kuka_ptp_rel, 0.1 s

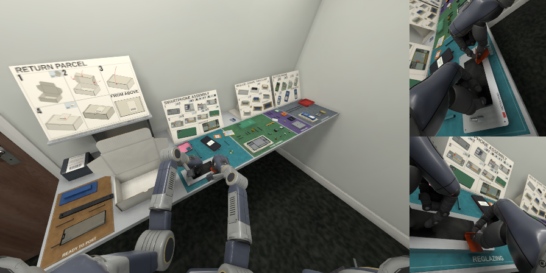R joints -62 28 71 81 14 -37 -34, 604 -49 36, 39 27 -88, 90 11 43, 0, tips 14 36 125, 18 44 122, 7 45 63, -10 43 56, -22 42 51. L joints -23 33 22 73 14 -79 -47, 558 48 29, -2 2 -100, -65 76 2, 5, tips 15 -32 124, 15 -61 126, 6 -44 74, -10 -40 66, -22 -39 60. Torso joints 644. Base. Head 0 40. Camera 117 0 663, 76 0 -64, 0 -100 0

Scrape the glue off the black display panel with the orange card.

R: PTP_REL {A1 1.52, A2 2.13, A3 -0.21, A4 -2.18, A5 -0.80, A6 0.56, A7 -1.41}
R: GRIP(0.4)
L: GRIP(5.9)
